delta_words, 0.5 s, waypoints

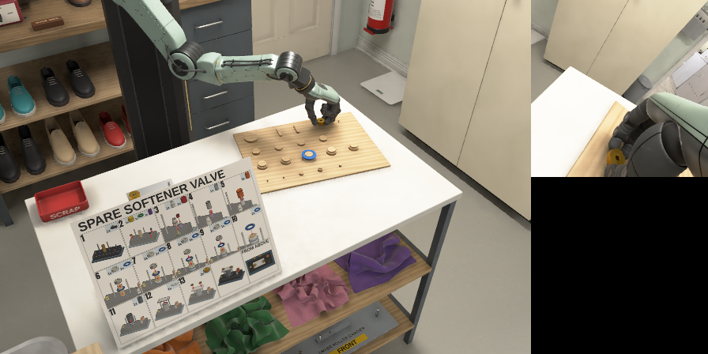R 171 1008 1432, 0 100 0, 94 0 33, 18, tips 20 37 148, 31 75 149, 8 74 150, -14 52 68. Base. Camera 1042, -1 66 75, 100 1 0

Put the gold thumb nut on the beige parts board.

R down 7 near 1 tipaway 0 open 2t501499500i500501500m500501500r500500500 B500500500
